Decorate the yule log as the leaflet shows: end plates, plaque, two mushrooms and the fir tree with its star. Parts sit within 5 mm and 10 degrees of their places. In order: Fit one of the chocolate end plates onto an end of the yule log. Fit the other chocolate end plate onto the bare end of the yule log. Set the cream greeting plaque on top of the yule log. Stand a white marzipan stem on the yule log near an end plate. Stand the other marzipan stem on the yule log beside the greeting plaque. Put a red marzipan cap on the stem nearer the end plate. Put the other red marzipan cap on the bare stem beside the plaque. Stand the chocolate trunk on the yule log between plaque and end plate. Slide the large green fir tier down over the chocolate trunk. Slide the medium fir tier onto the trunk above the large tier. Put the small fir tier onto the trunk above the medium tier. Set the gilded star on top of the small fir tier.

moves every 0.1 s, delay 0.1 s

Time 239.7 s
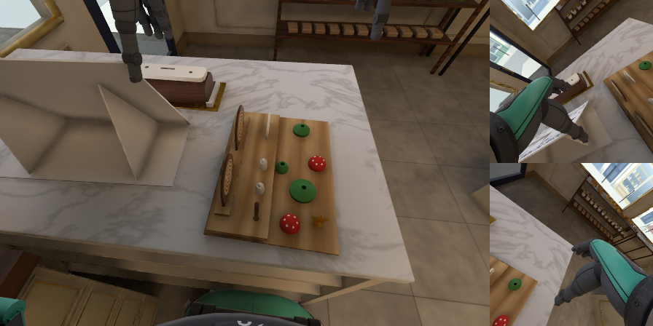C554 R553544358500600500510500599096t515488623i521606624m504606625r487607622l472604602e602535278 L465542330501600500489500401096t515512623i521394624m504394625r487393622l472396602e388529280

hold
R500497499 L500498499
R500492499e501489497 L500492499e502499501
R500485499e501479495 L500485499e504495501
R500478499501500500500e501471493 L500479499501500500500e504488500
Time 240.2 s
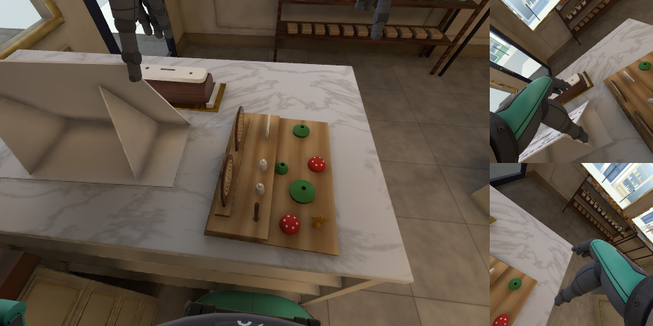C554 R553543359500600500510500599096t515488623i521606624m504606625r487607622l472604602e602533278 L465541331501600500489500401096t515512623i521394624m504394625r487393622l472396602e389531281

R500476498e500471494 L500476498e504486500
R500473499e498470495 L500473499e506485502
R500474500e498471495 L500475500e505483500
R500477500e498472495 L501477500e504482499
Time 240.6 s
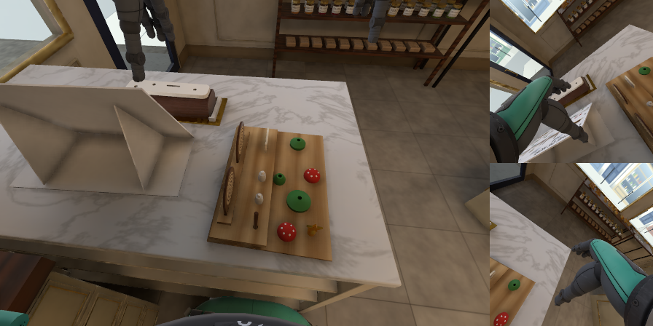C552 R553542362500600501510499599096t515488623i521606624m504606625r487607622l472604602e602531280 L465540334501600501489501401096t515512623i521394624m504394625r487393622l472396602e392534286

R500478500e498473495 L500478500e503481498
R500477500e498473496 L500477500e503480498
R500480500e498475496 L500479500e502481498
R500480500e499476496 L500479500e503482499
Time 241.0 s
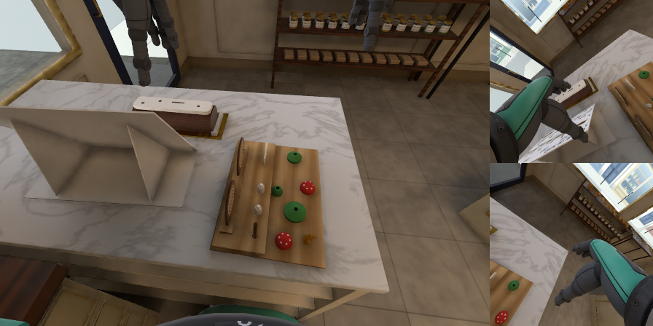C550 R554543366500600500510500599096t515488623i521606624m504606625r487607622l472604602e602530281 L466541338501600501489501401096t515512623i521394624m504394625r487393622l472396602e393536288

R500482500e499478497 L500481500e502483498
R500480500e498477497 L500481500e502483499
R500482500e499479497 L501482500e502485499
R500480500e499478498 L501481500e504485500
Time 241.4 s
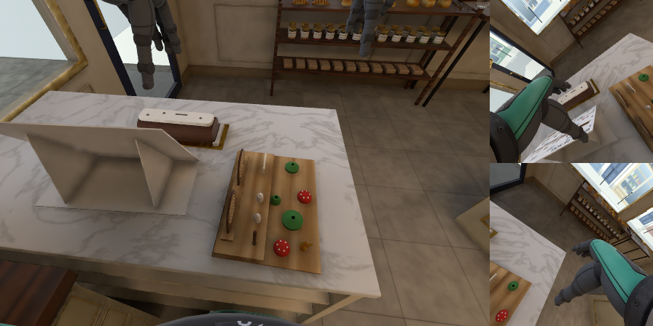C549 R554544368500600500510500599096t515488623i521606624m504606625r487607622l472604602e602529282 L466542340501600501489501401096t515512623i521394624m504394625r487393622l472396602e394538290

R500481500e499477497 L500480500e503483499
R500479500e499475497 L500479500e502481499
R500481500e499477498 L500480500e502482499
R500480500e499477498 L500481500e503484500
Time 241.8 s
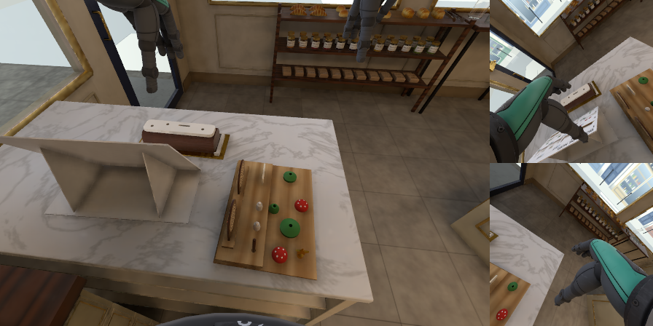C548 R554545370500600500510500599096t515488623i521606624m504606625r487607622l472604602e601529283 L466543342501600500489501401096t515512623i521394624m504394625r487393622l472396602e396540291

R500481501e499477498 L500481501e503485500
R500482501e500477498 L500482501e503485500
R500486500e500479498 L500485500e502487499
R500490500e501484498 L500490500e502492499
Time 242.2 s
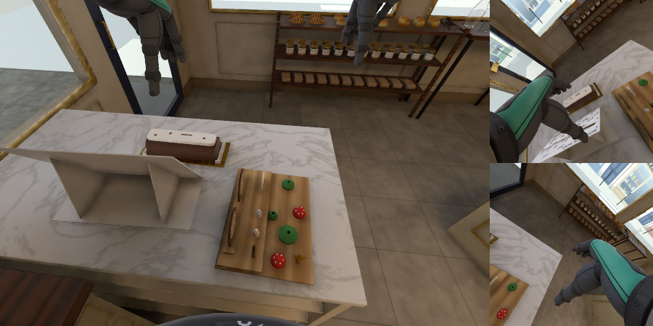C548 R554547371500600500510500599096t515488623i521606624m504606625r487607622l472604602e601529283 L466544343501600500489501401096t515512623i521394624m504394625r487393622l472396602e397543292

Le504500501
R500500500
hold
L500498500
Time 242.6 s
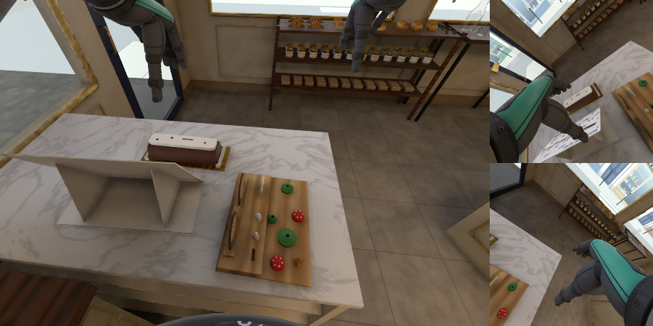C548 R554549371500600500510500599096t515488623i521606624m504606625r487607622l472604602e602529283 L466546343501600500489500401096t515512623i521394624m504394625r487393622l472396602e397546293

hold
hold
B498502493
B493506478
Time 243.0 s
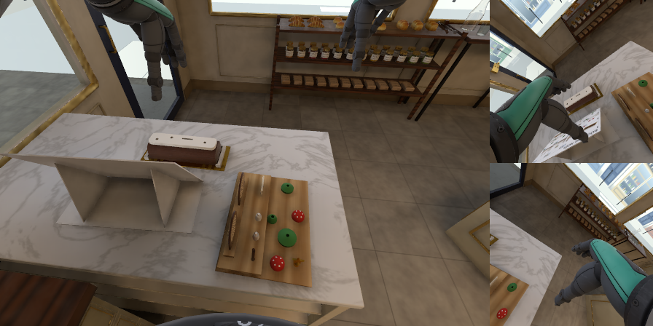C548 R554548371500600500510500599096t515488623i521606624m504606625r487607622l472604602e602529283 L466546343501600500489500401096t515512623i521394624m504394625r487393622l472396602e398545293

B488511462
R499498497500500500500 B486512458
L498498496500500500500 B489509469
B495504486
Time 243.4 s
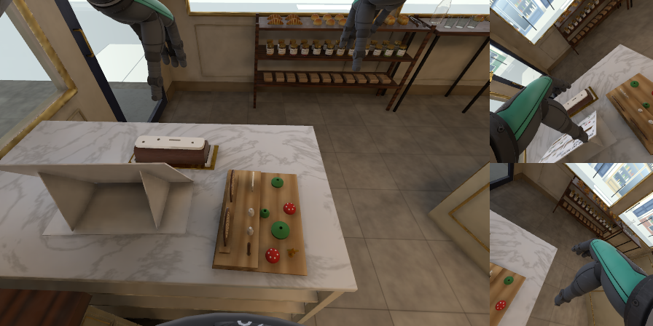C547 R555548371500600500510500599096t515488623i521606624m504606625r487607622l472604602e602529284 L466546343501600500489500401096t515512623i521394624m504394625r487393622l472396602e398545294

B499501497
B500500498
B499501496
B498502493
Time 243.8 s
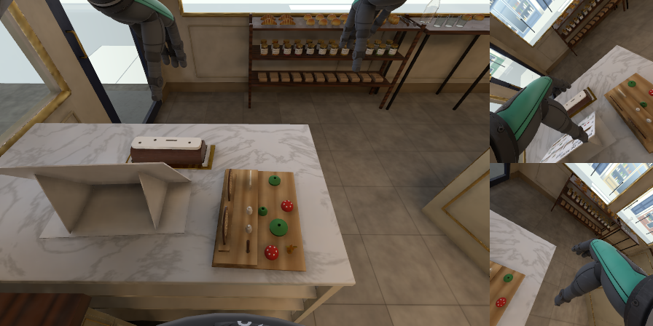C548 R554549371500600500510500599096t515488623i521606624m504606625r487607622l472604602e601529282 L466546343501600500489500401096t515512623i521394624m504394625r487393622l472396602e397545292

B497503492
B496503490
B496503489
B496504487
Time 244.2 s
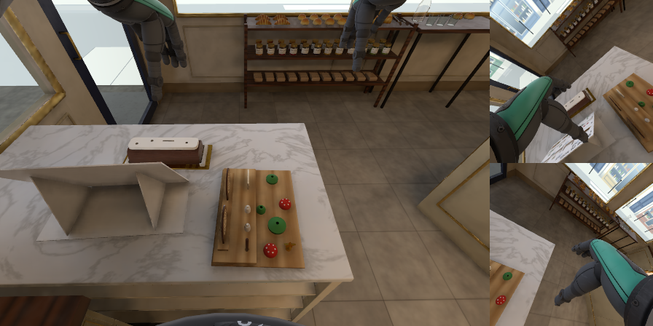C547 R555548371500600500510500599096t515488623i521606624m504606625r487607622l472604602e602529284 L467546343501600500489500401096t515512623i521394624m504394625r487393622l472396602e398545294

B496504485
B495504484
B494504483
B494505483
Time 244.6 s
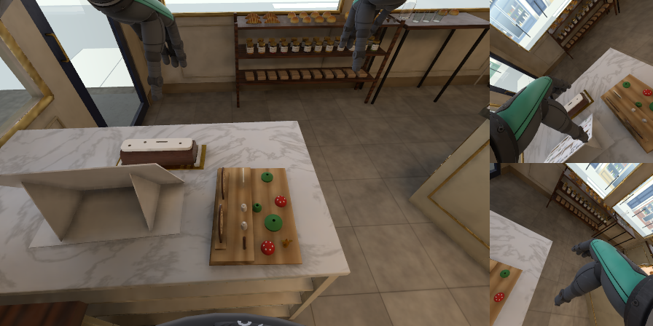C548 R554548371500600500510500599096t515488623i521606624m504606625r487607622l472604602e602529283 L466546343501600500489500401096t515512623i521394624m504394625r487393622l472396602e398545292

B494506482
B494506482
B494505481
B494505481
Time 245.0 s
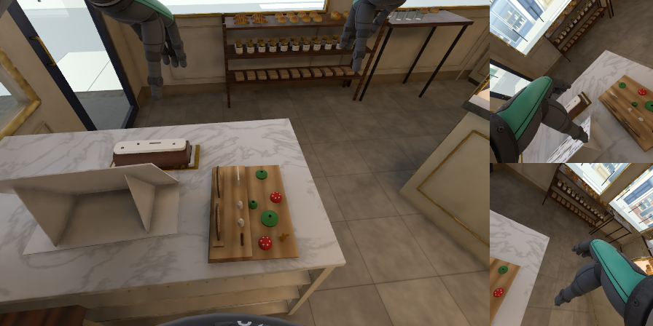C548 R555548371500600500510500599096t515488623i521606624m504606625r487607622l472604602e602529283 L466546343501600500489500401096t515512623i521394624m504394625r487393622l472396602e398545293

B494505481
B494505481
B494505482
B494505482
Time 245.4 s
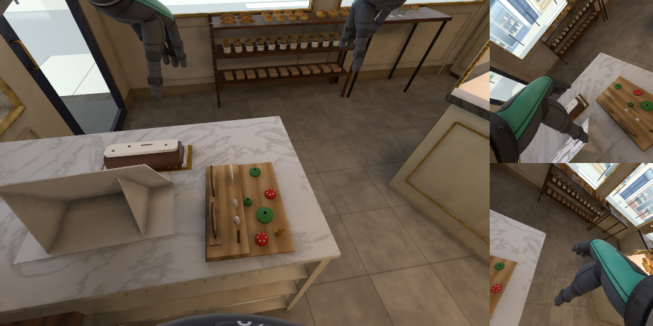C548 R554548371500600500510500599096t515488623i521606624m504606625r487607622l472604602e602529283 L466546343501600500489500401096t515512623i521394624m504394625r487393622l472396602e398545293

B494505483
B494505484
B495505485
B496504486
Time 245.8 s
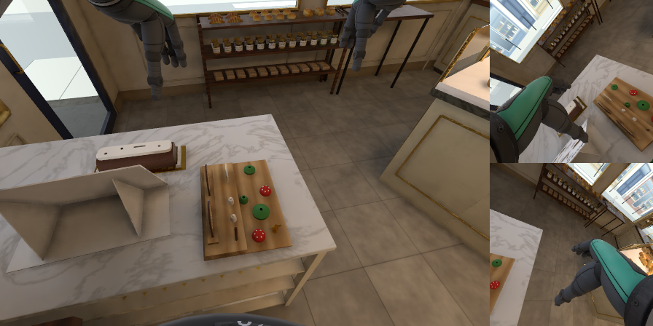C548 R554548371500600500510500599096t515488623i521606624m504606625r487607622l472604602e602529283 L466546343501600500489500401096t515512623i521394624m504394625r487393622l472396602e398545293

R500499500 B496503487
B496503489
B497503491
B498502493
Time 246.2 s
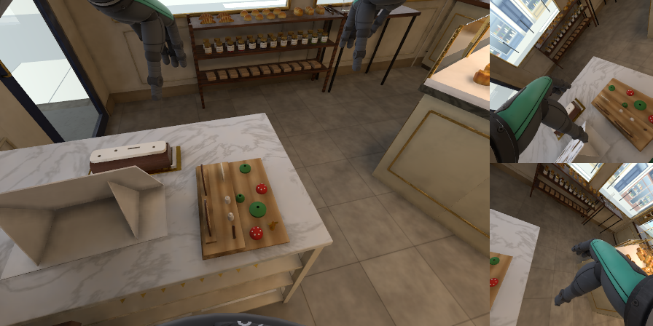C548 R555548371500600500510500599096t515488623i521606624m504606625r487607622l472604602e601529283 L466546343501600500489500401096t515512623i521394624m504394625r487393622l472396602e398545293

B498501494
B498501496
hold
B500500499
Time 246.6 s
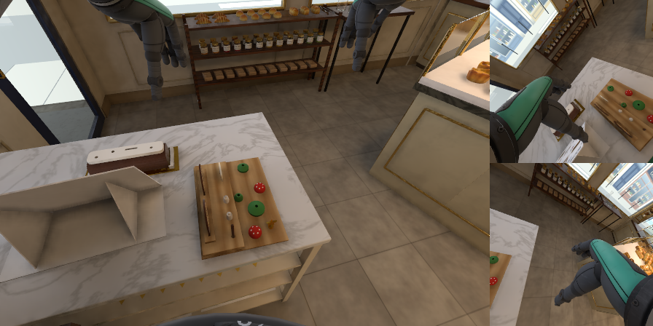C548 R555548371500600500510500599096t515488623i521606624m504606625r487607622l472604602e602529283 L466546343501600500489500401096t515512623i521394624m504394625r487393622l472396602e398545293

hold
B500501498
B499501498
B498501496
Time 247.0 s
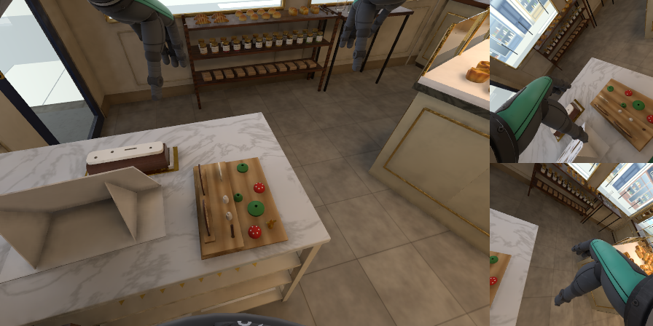C548 R554548371500600500510500599096t515488623i521606624m504606625r487607622l472604602e601529283 L466546343501600500489500401096t515512623i521394624m504394625r487393622l472396602e398545293

B498501496
B498502495
B498502494
B498502493
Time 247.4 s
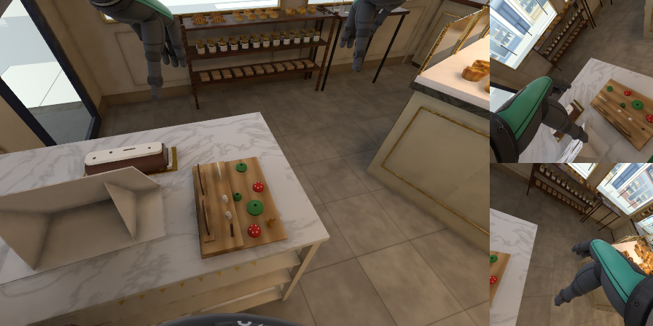C547 R555548371500600500510500599096t515488623i521606624m504606625r487607622l472604602e602529283 L466546343501600500489500401096t515512623i521394624m504394625r487393622l472396602e398545293

B498502493
B498502493
B497502492
B497502491
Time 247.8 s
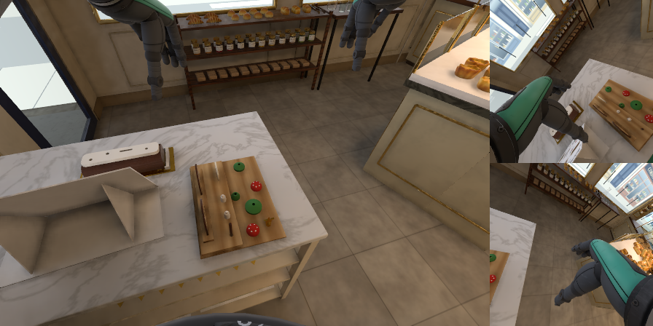C548 R555548371500600500510500599096t515488623i521606624m504606625r487607622l472604602e602529283 L466546343501600500489500401096t515512623i521394624m504394625r487393622l472396602e398545293

B497502491
B497503491
B497503490
B497503490
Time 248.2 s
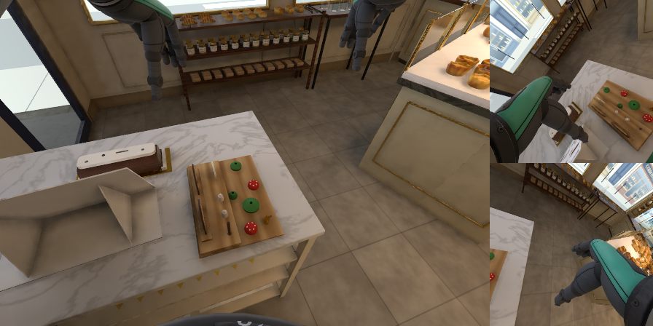C548 R555548371500600500510500599096t515488623i521606624m504606625r487607622l472604602e602529283 L467546343501600500489500401096t515512623i521394624m504394625r487393622l472396602e398545293

B503499507
B508498520
B509497523
hold
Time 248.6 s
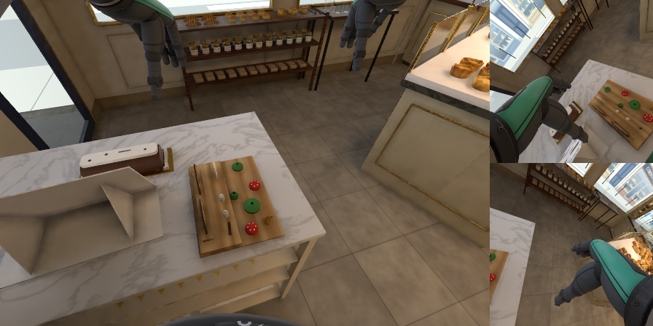C547 R554548371500600500510500599096t515488623i521606624m504606625r487607622l472604602e601529284 L466546343501600500489500401096t515512623i521394624m504394625r487393622l472396602e397545294

hold
hold
hold
hold
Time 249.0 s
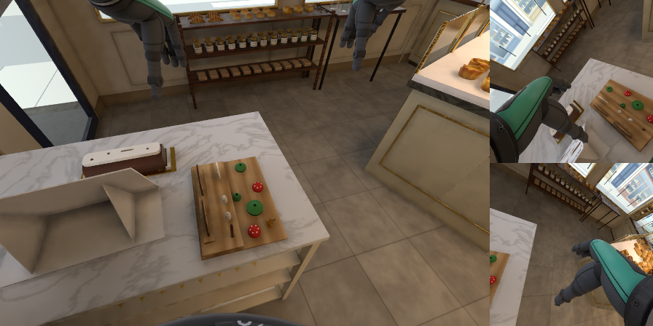C547 R555548371500600500510500599096t515488623i521606624m504606625r487607622l472604602e602529284 L466546343501600500489500401096t515512623i521394624m504394625r487393622l472396602e398545293

hold
hold
hold
hold
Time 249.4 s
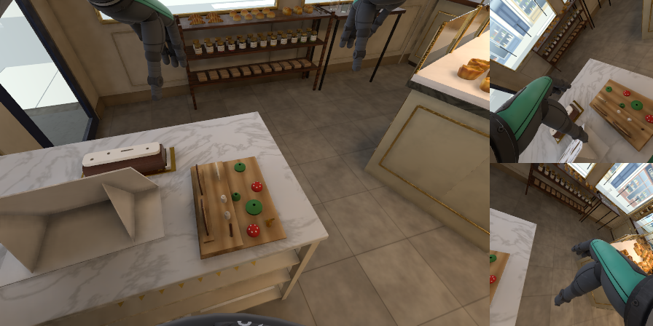C548 R555548371500600500510500599096t515488623i521606624m504606625r487607622l472604602e602529283 L466546343501600500489500401096t515512623i521394624m504394625r487393622l472396602e398545292

hold
hold
hold
hold
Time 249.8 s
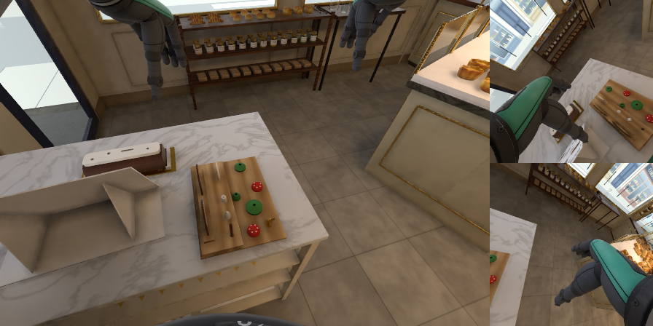C547 R555548371500600500510500599096t515488623i521606624m504606625r487607622l472604602e602529283 L466546343501600500489500401096t515512623i521394624m504394625r487393622l472396602e398545293

hold
hold
B501499503
B502498507
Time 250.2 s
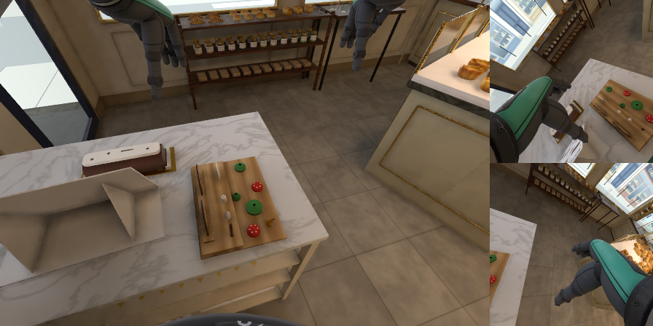C548 R555548371500600500510500599096t515488623i521606624m504606625r487607622l472604602e602529283 L466546343501600500489500401096t515512623i521394624m504394625r487393622l472396602e398545293

B503497510
B503498508
B499501498
Le492487495
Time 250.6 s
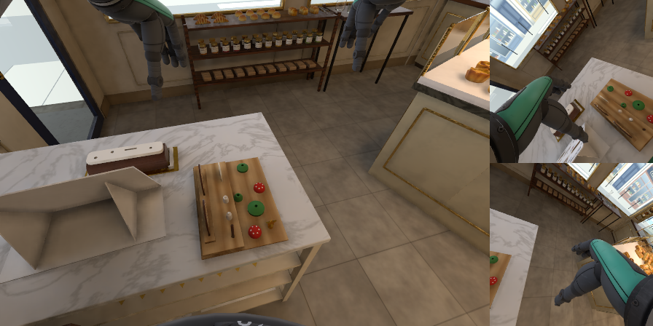C548 R554548371500600500510500599096t515488623i521606624m504606625r487607622l472604602e601529283 L466546343501600500489500401096t515512623i521394624m504394625r487393622l472396602e397545292

L498500498e487476491
Le484471488
Le487473489
Re500502499 L501501502e489474489
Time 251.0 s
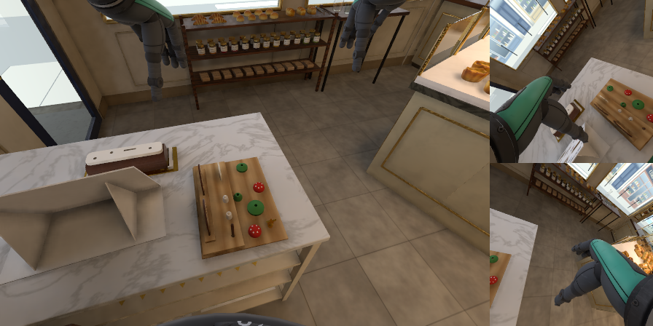C547 R555548371500600500510500599096t515488623i521606624m504606625r487607622l472604602e602529284 L467546343501600501489501401096t515512623i521394624m504394625r487393622l472396602e393535290

Le491476489
Le492476489
Le493476489
L498500498e496478490
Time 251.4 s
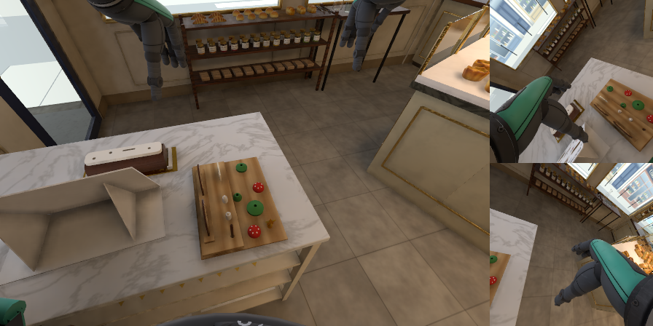C548 R554548371500600500510500599096t515488623i521606624m504606625r487607622l472604602e602529283 L467546343501600500489500401096t515512623i521394624m504394625r487393622l472396602e390526285

Le497479490
L499500500e498479490
L500500501499500500500e498478490
L500500500e500477490
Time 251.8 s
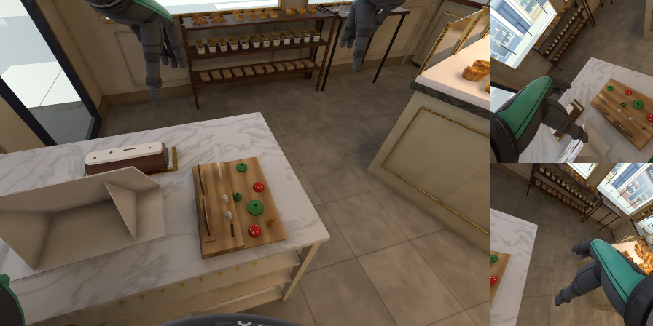C548 R555548371500600500510500599096t515488623i521606624m504606625r487607622l472604602e602529283 L466546343501600500489500401096t515512623i521394624m504394625r487393622l472396602e389517281

Le500481491
hold
hold
L499500500
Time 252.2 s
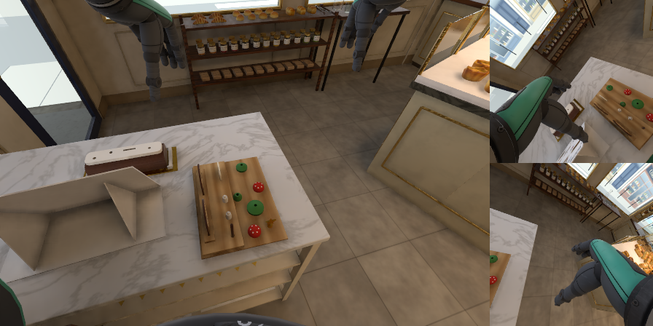C547 R555548371500600500510500599096t515488623i521606624m504606625r487607622l472604602e602529283 L467546343501600500489500401096t515512623i521394624m504394625r487393622l472396602e389512279

hold
hold
hold
Li499500500m500505500r500501500
Li497500500m500529496r500518501l500505503
